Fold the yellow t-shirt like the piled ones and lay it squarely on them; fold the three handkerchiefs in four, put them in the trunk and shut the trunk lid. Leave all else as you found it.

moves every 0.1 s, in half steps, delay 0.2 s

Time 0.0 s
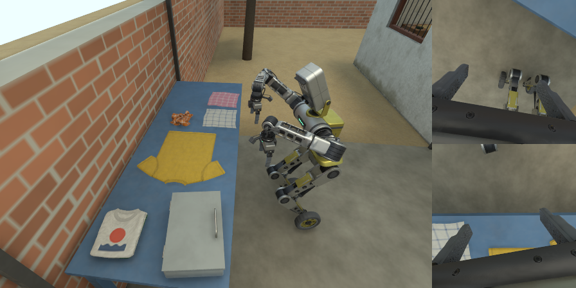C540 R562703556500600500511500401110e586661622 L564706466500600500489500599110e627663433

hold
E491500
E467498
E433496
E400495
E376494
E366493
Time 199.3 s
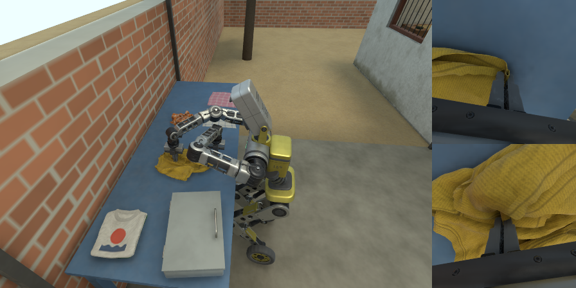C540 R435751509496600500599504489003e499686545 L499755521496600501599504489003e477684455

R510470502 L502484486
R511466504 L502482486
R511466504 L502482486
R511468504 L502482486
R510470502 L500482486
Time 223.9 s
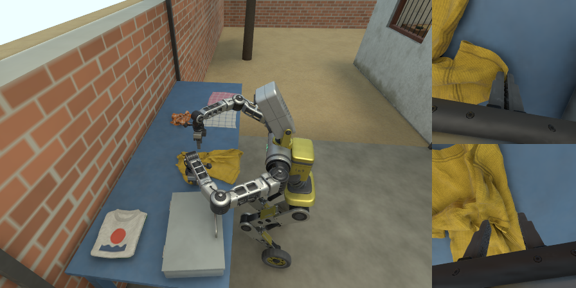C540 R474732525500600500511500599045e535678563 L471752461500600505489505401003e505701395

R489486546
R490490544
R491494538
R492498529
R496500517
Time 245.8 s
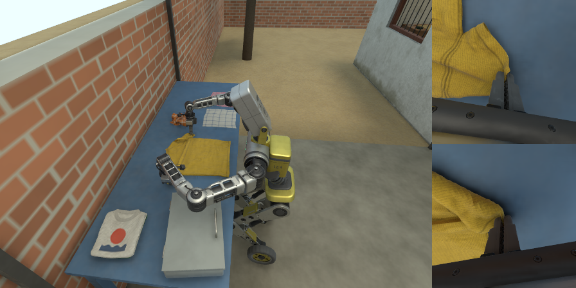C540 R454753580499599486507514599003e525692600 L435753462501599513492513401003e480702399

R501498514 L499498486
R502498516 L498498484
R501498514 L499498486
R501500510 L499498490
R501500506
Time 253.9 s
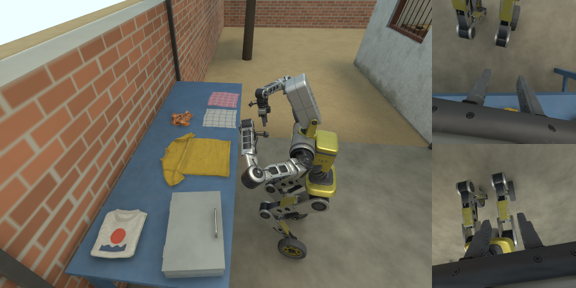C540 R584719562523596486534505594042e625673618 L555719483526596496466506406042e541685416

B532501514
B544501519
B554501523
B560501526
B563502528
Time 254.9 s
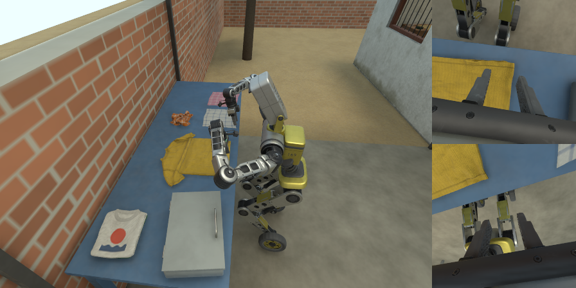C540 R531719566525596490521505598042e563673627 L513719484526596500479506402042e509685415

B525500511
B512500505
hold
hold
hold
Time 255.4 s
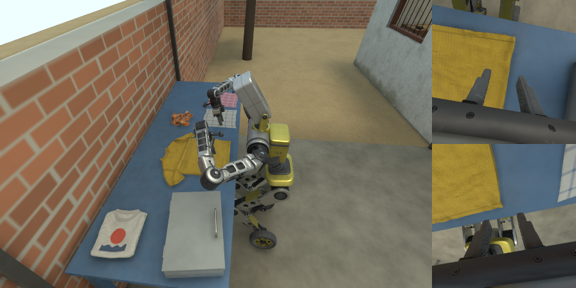C540 R510719566525596491515505599042e539673628 L497719483527596501485506401042e497685414

hold
hold
R508510494 L510508497
R515520487500498498500 L522518493500500498500
R521532483500498496500 L533530488500498496500
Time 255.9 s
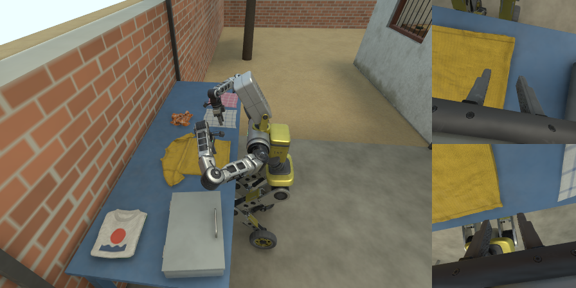C540 R511719566525596491515505599042e540673628 L498719483526596501485506401042e497685414

R525544478500498494500 L541540485500498494500
R529556476500498494500 L545552485500498494500
R529564476500496494500 L545562485498498494500
R523568481498496494500 L537568488498496494500
R515570487498498494500 L528572492499496492500e509530487
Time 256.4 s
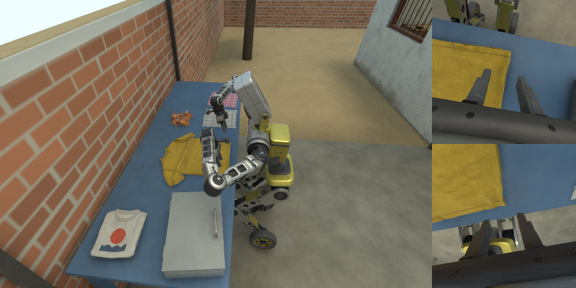C540 R517731560529595491514505599042e537675628 L508730480530595501486506401042e500690409

R508566494500498496500 L516570495500498494500e507526488
R504560498500498498500 L506564498
R502548500e488514495 L500550500
R500536500 L500536502
R498524500 L500526500500500500500
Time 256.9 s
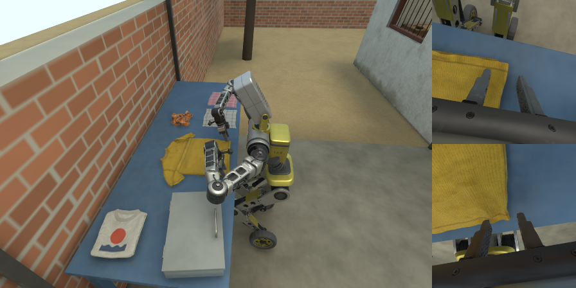C540 R520748558533594491511505599042e531682627 L513748478534594501489505401042e502698406

R500518500 L500520500
R500514500 L498514500
R500510500 L500510500
R500506500
L500504500
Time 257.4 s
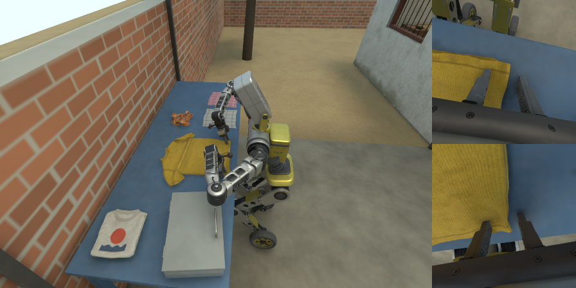C540 R520754558533594491511505599042e530684627 L513754478535594501489505401042e501701406

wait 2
R500504498500500498460 L500504502500500500460
R500504496500500500460 L500504504500500500460
R500504494498500500460 L500504506502500500460
R500504498 L500504502
R500504496 L502504504
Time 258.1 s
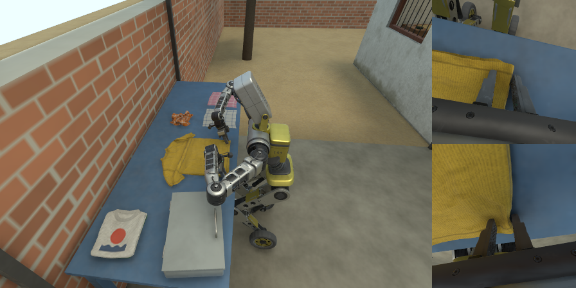C540 R520754557533594491511505599011e529684626 L513754479534594501488505401010e501701406

R500504496 L502504504
hold
L500504502
hold
hold
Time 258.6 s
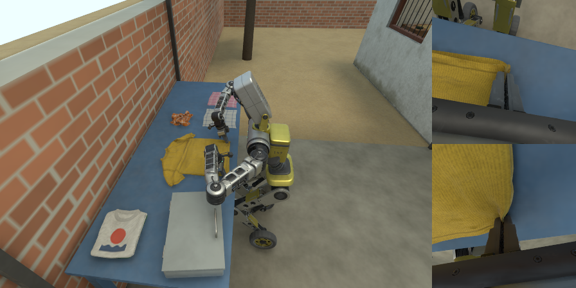C540 R520754556533594491511506599003e528684626 L513754479534594501489506401003e500701407

hold
R504502498 L504502500500500498500
R508498498500500498500 L508498499
R514492497500500494500 L512494497500500496500
R518490497500500494500 L516490497498500494500
R522492497499500492500 L520490495498500492500
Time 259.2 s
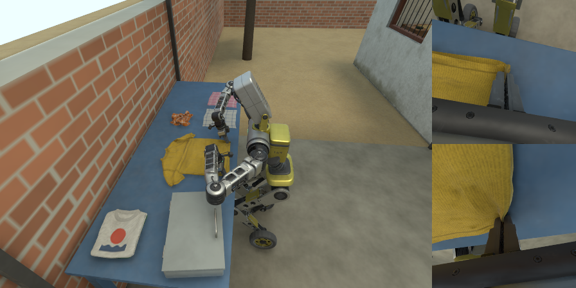C540 R521754556534594491511506599003e528684626 L514754479535594501489506401003e500702407

R526496496499500490500 L522494495499500492500
R526498494499498490500 L522498493499500490500
R528498492499498490500 L524500493499502490500
R528500492499500490500 L524500493499502490500
R528500492499500490500 L524500493497500490500
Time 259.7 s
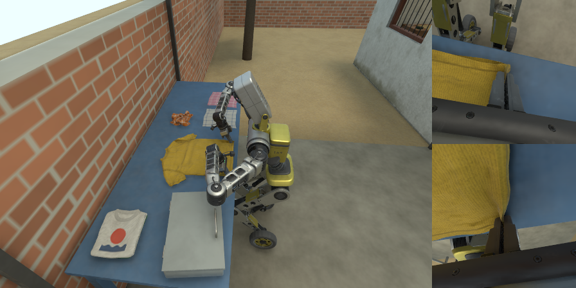C540 R527752555542590491511505599003e528684626 L520752478542591500489505401003e501702406

R526498492499500492500 L524500493497500490500
R525498490499500492500 L524498493499500492500
R525500490499500492500 L524498493499500492500
R522500493499500492500 L520500493499500492500
R516500495500500494500 L516500493500500494500
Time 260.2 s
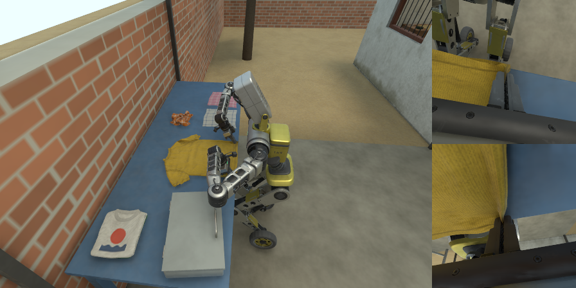C540 R535752552549587490512505599003e527685625 L526752476549587499489505401003e502703405

R512500495 L512500495500500496500
R506500498500500498500 L506500498
Re500494498
Le498492502
hold
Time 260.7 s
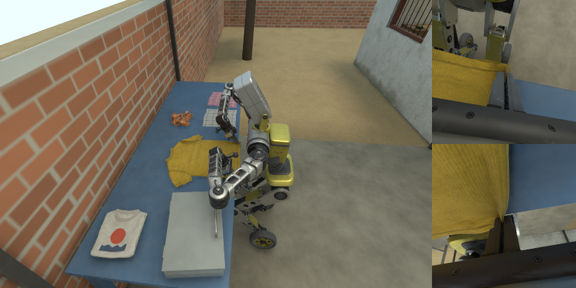C540 R538752551552585490512505599003e526686624 L529752475553585499489505401003e504704403

hold
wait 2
R500500506500500500539 L498500494500500500539
R499500510 L495500488
R499498516 L495498484
R497496520 L493496480
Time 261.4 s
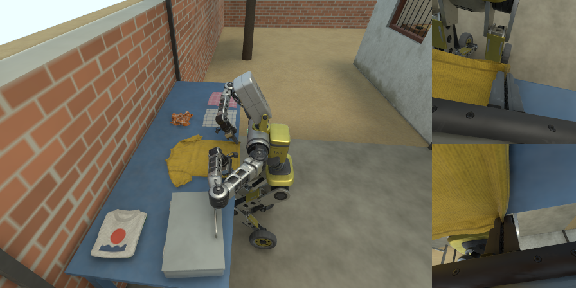C540 R538752552552585490512505599006e526685625 L529752474553585499489505401008e504703403

R497498520 L493496482
R499498514 L495498488
L498500494
R500500502
hold
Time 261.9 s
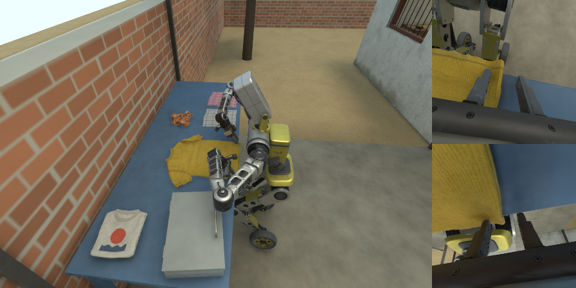C540 R537751556552585490512505599042e531686628 L527751470553585499489505401042e508703399

hold
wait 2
Re500516506
Re501530508
Re501536508
Re501538508
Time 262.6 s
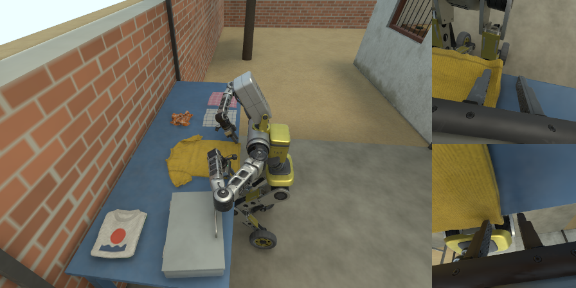C540 R537751556552585490512505599042e531687628 L527751470553585499489505401042e509703399

R500496500e500536506 L500496500
R498482504500500502500e506520506 L498484498
R496466504500500504500e510496507 L494470494500500504500
R494446498500500506500e504474498 L487454489501500508500
R489436487502500508500e489464487 L475444486501500512500
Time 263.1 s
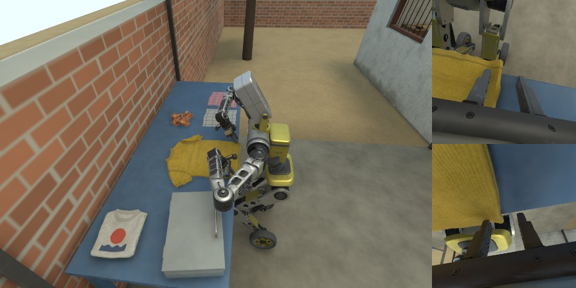C540 R537749557552585490512505599042e531696630 L527750470553585499489505401042e509702399

R481444457504500508500 L451446485501500518500
R478458429506500506500 L431454486504500524500
R478470411504500504500 L419464487504498526500
R480480407504500504500 L413472487502498524500
R482488407504500504500 L409478490501498522500
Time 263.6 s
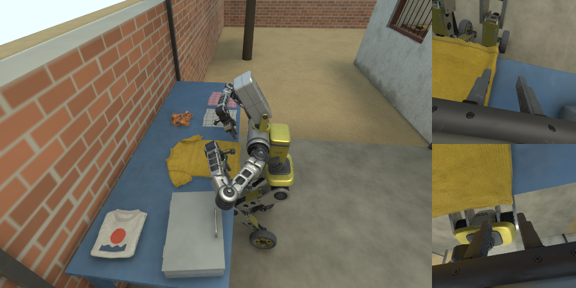C540 R533736548546588493511502599042e524687623 L517736466540592500488505401042e512696397

R484494405502500504500 L407484490503500522500
R488498403502500504500 L407490492504500524500e493488508
R488502403 L407494492502498524500
R488504405502502502500 L407498490502498524500
R488506405 L407504492503500524500
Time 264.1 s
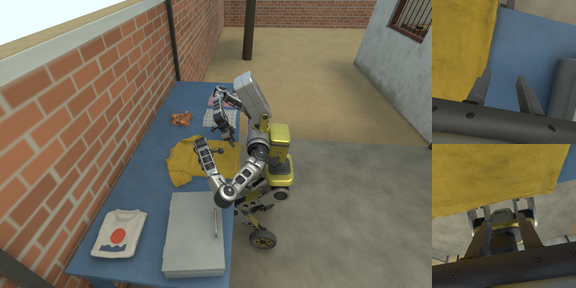C540 R529732523543590496511499599042e507680597 L493731464520598503489506401042e511694398

R488506405502500502500 L405510492504500524500
R488508405 L405514492502498524500
R488512405502500502500 L407520494502498524500
R490514406 L412522496503500522500
R491514414 L420524495503500520500e491502509
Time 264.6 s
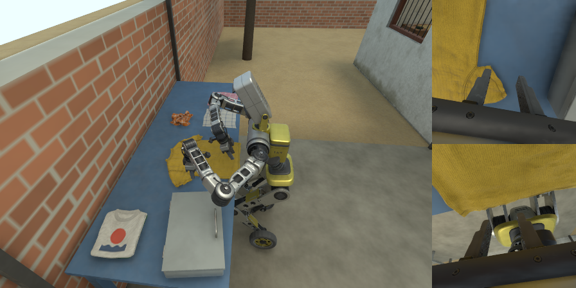C540 R526733497542591499511496599042e501679569 L467732461499600505489505401042e508695401

R489516425500500502500 L428524497503498518500
R490514442 L446520497501498514500
R494510460 L464518498501500510500
R497506480 L482510499
R500502494 L494504500
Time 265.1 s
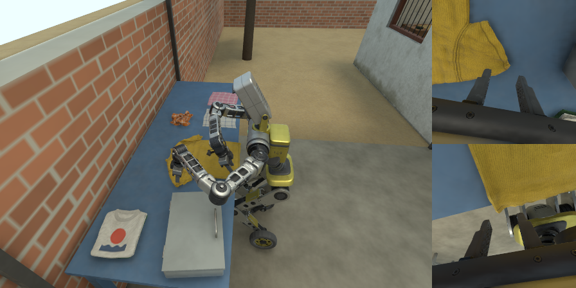C540 R524737475541591500511495599042e503682547 L447738459483598507489505401042e504697403

hold
hold
hold
R500500500502500500500
L502500500
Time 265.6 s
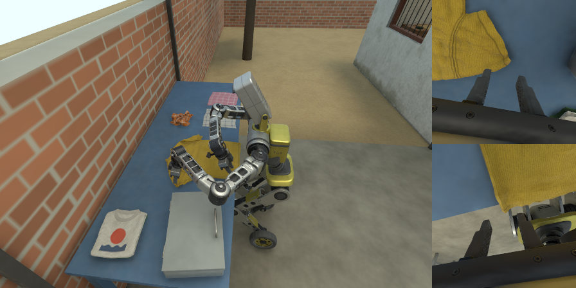C540 R523738473541591500511495599042e504683545 L445739459480598507489505401042e504697403

R500500500
hold
hold
R502526500 L500524500500500496500
R506550498 L500548500499500490500
R506562496e488556499 L500560500499500486500
